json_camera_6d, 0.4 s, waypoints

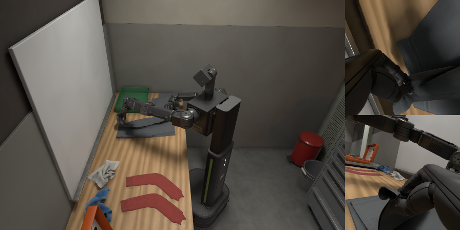R -30 -14 1992, -1 97 -25, -63 -20 -75, 0, tips 13 30 104, 18 41 105, 3 43 108, -11 39 102, -24 40 92. L -415 74 1902, -1 98 -21, 72 -14 -67, 0, tips 14 -27 104, 18 -40 105, 4 -37 105, -11 -38 102, -24 -40 92. Base. Camera 1254, 2 -81 -59
{"right": {"position": [-0.030, -0.014, 1.992], "rotation": [0.779, -0.144, -0.610, -0.627, -0.199, -0.753], "gripper": 0.000, "thumb": [0.013, 0.030, 0.104], "index": [0.018, 0.041, 0.105], "middle": [0.003, 0.043, 0.108], "ring": [-0.011, 0.039, 0.102], "little": [-0.024, 0.040, 0.092]}, "left": {"position": [-0.415, 0.074, 1.902], "rotation": [0.689, 0.158, 0.707, 0.725, -0.142, -0.674], "gripper": 0.000, "thumb": [0.014, -0.027, 0.104], "index": [0.018, -0.040, 0.105], "middle": [0.004, -0.037, 0.105], "ring": [-0.011, -0.038, 0.102], "little": [-0.024, -0.040, 0.092]}, "base": [0.000, 0.000, 0.000]}

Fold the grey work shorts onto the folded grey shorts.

{"right": {"position": [-0.031, -0.004, 2.017], "rotation": [0.779, -0.154, -0.608, -0.627, -0.210, -0.751], "gripper": 0.000, "thumb": [0.018, 0.068, 0.081], "index": [0.014, 0.018, 0.092], "middle": [0.005, 0.026, 0.098], "ring": [-0.011, 0.038, 0.102], "little": [-0.023, 0.040, 0.092]}, "left": {"position": [-0.416, 0.077, 1.917], "rotation": [0.685, 0.187, 0.704, 0.728, -0.163, -0.666], "gripper": 0.000, "thumb": [0.019, -0.066, 0.081], "index": [0.014, -0.017, 0.091], "middle": [0.005, -0.027, 0.098], "ring": [-0.011, -0.038, 0.103], "little": [-0.024, -0.040, 0.092]}, "base": [0.000, 0.000, 0.000]}
